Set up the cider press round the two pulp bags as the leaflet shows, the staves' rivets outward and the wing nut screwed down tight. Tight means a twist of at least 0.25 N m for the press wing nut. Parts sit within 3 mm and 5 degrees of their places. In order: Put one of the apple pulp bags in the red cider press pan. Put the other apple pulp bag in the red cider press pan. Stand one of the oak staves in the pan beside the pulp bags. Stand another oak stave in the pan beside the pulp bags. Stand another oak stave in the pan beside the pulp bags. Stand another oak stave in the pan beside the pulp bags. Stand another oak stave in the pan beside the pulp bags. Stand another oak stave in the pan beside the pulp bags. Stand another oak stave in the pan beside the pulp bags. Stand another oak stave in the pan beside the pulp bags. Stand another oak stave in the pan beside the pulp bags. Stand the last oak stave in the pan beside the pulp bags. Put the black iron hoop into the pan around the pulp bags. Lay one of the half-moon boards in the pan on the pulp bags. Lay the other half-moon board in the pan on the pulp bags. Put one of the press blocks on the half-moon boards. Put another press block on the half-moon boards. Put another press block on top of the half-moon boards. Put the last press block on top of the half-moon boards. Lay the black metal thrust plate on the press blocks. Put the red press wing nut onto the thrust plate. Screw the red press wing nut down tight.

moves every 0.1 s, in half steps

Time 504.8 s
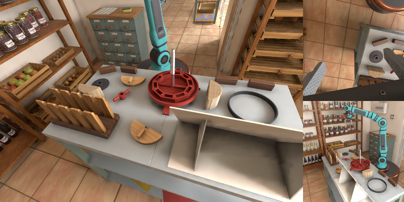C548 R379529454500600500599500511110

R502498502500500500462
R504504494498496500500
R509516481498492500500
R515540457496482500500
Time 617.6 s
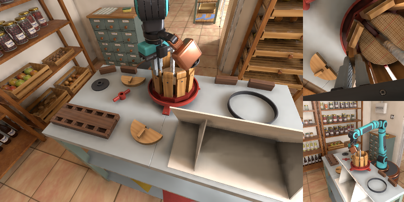C548 R496587363500600499581500559018

hold
R500498502500500500500
R500486504
R500470504
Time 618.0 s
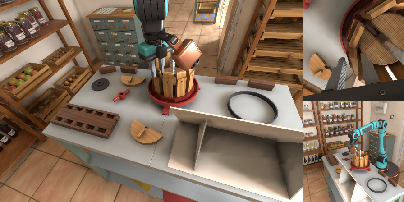C548 R496587363500600499581500559028

R504444500500502500500
R512418493500506500500
R533414476500514500500
R561432454500526500500
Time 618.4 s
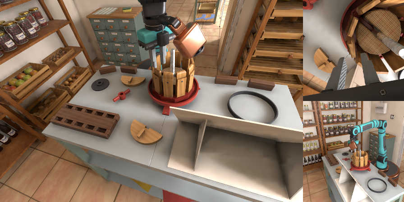C548 R499574361500600499583500555028

R590468437500538500500
R610506429500548500500
R623538439500552500496
R628558456500552500500
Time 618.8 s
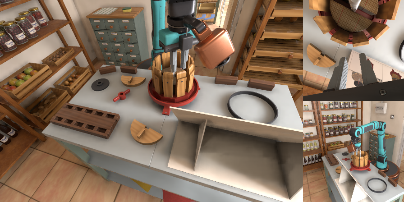C548 R517576349500600500595500531024

R629572476500552500500
R628578492500550500500
R626586505500550500500
R623590511498548498500
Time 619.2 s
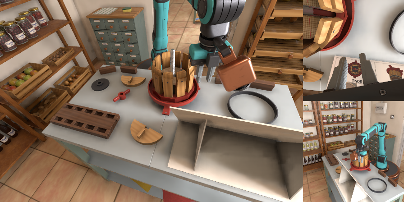C548 R538589348499600500600501501024

R621592517498548498500
R619592519498546498500
R615596521500544500500
R611598519500542500500
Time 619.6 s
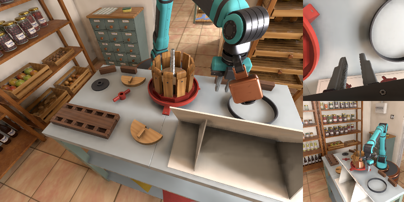C548 R558606351499600500597501475024

R593592517500536500500
R567574512500526498500
R537548508500516498500
R514524505
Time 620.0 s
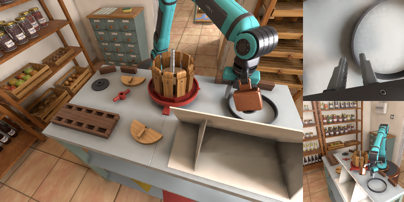C548 R569617352499600500592500461024

hold
hold
hold
R498498500
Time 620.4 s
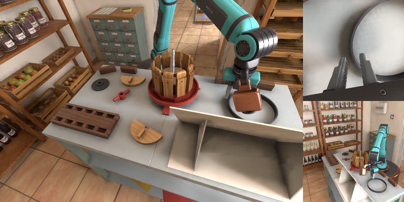C548 R570619353500600500592500460024

hold
hold
R496498500
hold
